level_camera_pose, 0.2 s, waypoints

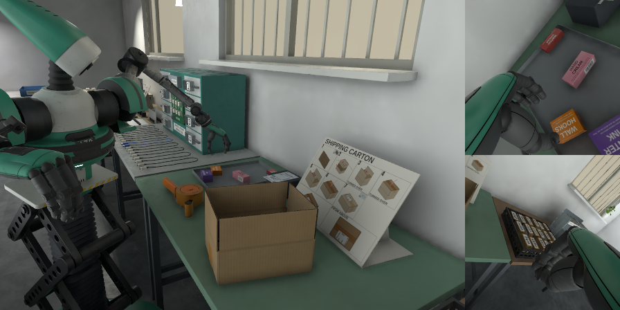R -262 249 465, 42 91 -5, 90 -42 -10, 0, tips 13 43 123, 22 50 125, 3 50 126, -13 51 122, -27 53 109. L -66 451 1429, -4 100 -1, -99 -4 -16, 56, tips 15 -11 124, 21 -82 125, 4 -82 126, -13 -83 122, -28 -86 109. Base. Camera 574, 0 31 95, 100 -1 0
R434562366542591495590458490000t500500500i500500500m500500500r500500500l500500500 L484613607496600499401496484056t500500500i500500500m500500500r500500500l500500500 B500500500

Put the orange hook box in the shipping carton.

R435562366542591496590458490000t501502499i500499500m500498499r501500499 L483619607496600499401496485064t500504500i500496500m500496500r500497500l501498500
